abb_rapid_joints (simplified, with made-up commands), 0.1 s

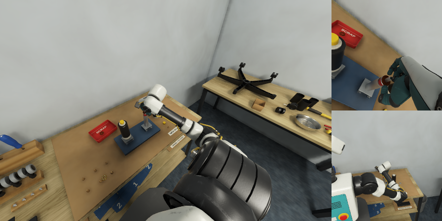R joints 9 44 115 33 -80 25, 475 -406 177, 0 0 -100, 99 -15 0, 17, tips 17 24 107, 17 69 108, 6 43 74, -10 40 66, -21 39 59. Torso joints 336. Base. Head -51 42. Camera 64 -70 701, 43 -57 -70, -78 -62 3
MoveAbsJ [9.0,44.4,114.7,33.0,-80.0,24.9], v10, fine, tool0;
g_MoveTo 17.2;
Set_thumb [17.3,23.9,106.8];
Set_index [16.9,69.1,107.8];
Set_middle [6.0,43.0,73.8];
Set_ring [-9.7,40.4,65.7];
Set_little [-21.3,39.3,59.2];
Set_torso [336.1];
Set_base [0.0,0.0,0.0];
Set_head [-51.4,42.3];

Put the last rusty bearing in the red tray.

g_MoveTo 9.9;
Set_thumb [17.3,28.9,106.8];
Set_index [18.0,64.1,107.8];
Set_middle [6.0,43.0,74.0];
Set_ring [-9.9,41.0,64.9];
Set_little [-21.1,39.8,58.7];
